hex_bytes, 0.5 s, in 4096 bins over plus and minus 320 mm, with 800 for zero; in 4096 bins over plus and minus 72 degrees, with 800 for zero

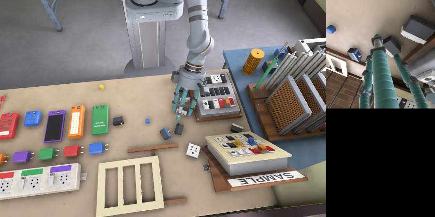R 78 745 402, -17 88 -44, 32 47 82, 66. Base. Camera 773, 0 87 49, 100 -1 0

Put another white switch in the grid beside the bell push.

8028098127F77F5804A9E800800800
